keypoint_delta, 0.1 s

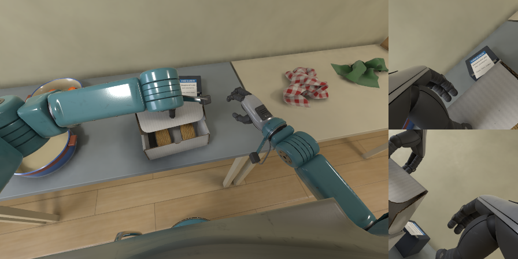R 129 405 357, -36 67 65, -32 -74 59, 40, tips 15 19 124, 21 75 125, 4 75 125. L -76 385 343, -3 99 11, 27 12 -96, 53, tips 15 -13 124, 21 -82 126, 4 -82 125. Base. Camera 573, 0 83 55, 100 0 0

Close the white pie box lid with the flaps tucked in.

R505496515510502498513512497t500500500i500500500m500500500 L509526467489502539493484526t499499500i500499499m500500499 B500500500
